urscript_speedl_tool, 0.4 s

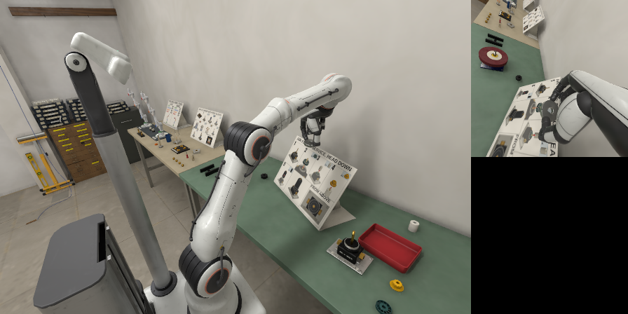R 296 403 885, 1 100 -1, -10 1 99, 28, tips 23 32 159, 23 100 158, 9 64 89, -15 61 80, -31 59 73. Base. Camera 715, -4 44 89, 100 10 0

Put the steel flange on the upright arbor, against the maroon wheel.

speedl(in_tool([0.188, 0.139, 0.062, 0.00, 0.00, -0.16]), a=5)
rq_move(231)
set_thumb([0.000, 0.000, 0.000])
set_index([0.000, 0.000, 0.000])
set_middle([0.000, 0.000, 0.000])
set_ring([0.000, 0.000, 0.000])
set_little([0.000, 0.000, 0.000])
set_base([0.000, 0.000, 0.000])
